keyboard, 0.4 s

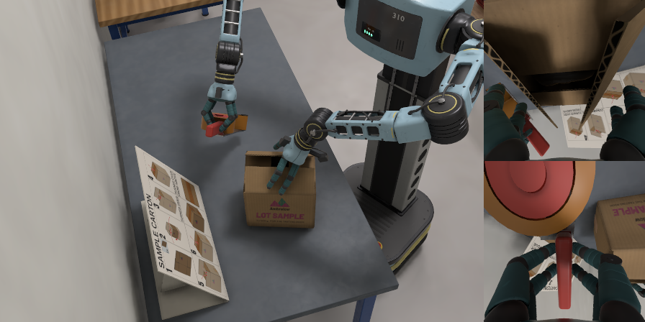R -162 1197 1128, -20 78 -59, 96 4 -28, 15, tips 18 -16 130, 19 15 130, -19 16 130, -19 -16 130. L 16 1208 967, -49 87 9, -18 0 -98, 112, tips 18 86 119, 19 -86 119, -19 -67 130, -19 79 123. Base. Camera 2192, -6 77 63, 100 7 0

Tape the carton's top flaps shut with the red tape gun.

R> a12 r8 s12 k5 e2 l1 x14 L> d10 r44 s1 middle 0 14 0
